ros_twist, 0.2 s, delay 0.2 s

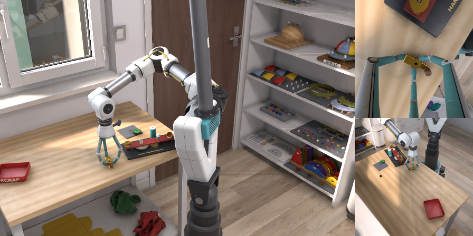R 510 -79 793, 0 0 -100, -74 67 0, 38, tips 0 -34 199, 19 11 199, -18 10 199. Base. Camera -387 1155 1854, 36 -80 -49, -91 -41 1

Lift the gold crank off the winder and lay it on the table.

twist: {linear: {x: 0.000, y: 0.000, z: 0.000}, angular: {x: 0.00, y: 0.00, z: 0.00}}
gripper: {position: 0.040}
thumb: {thumb_x: 0.000, thumb_y: -0.077, thumb_z: 0.013}
index: {index_x: 0.104, index_y: 0.058, index_z: 0.035}
middle: {middle_x: -0.104, middle_y: 0.056, middle_z: 0.039}
cmd_vel: {linear: {x: 0.000, y: 0.000}, angular: {z: 0.00}}
